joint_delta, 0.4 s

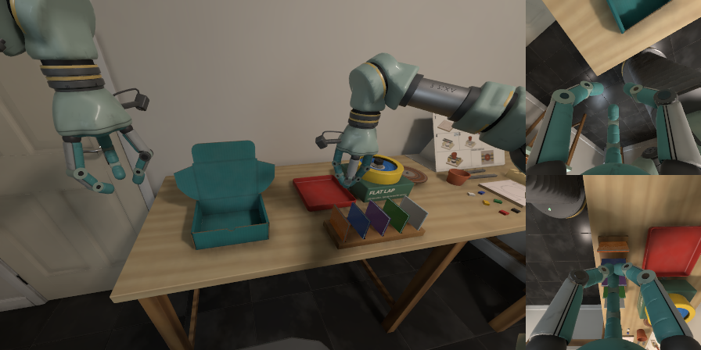R joints 121 48 -102 92 -113 125 -150, 491 -305 205, 0 0 -100, 86 -51 0, 0, tips 0 -7 147, 6 5 147, -7 4 147. L joints 133 34 -102 92 -100 127 -78, 450 184 295, 0 0 -100, 0 -100 0, 35, tips 0 26 147, 22 -12 146, -22 -13 147. Torso joints 284. Camera 114 -16 482, 84 -15 -52, -18 -98 0

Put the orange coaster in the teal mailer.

R476511507521497477524511t500490500i507505500m494504500 L500500500500500500500501t500500500i500500500m500500500
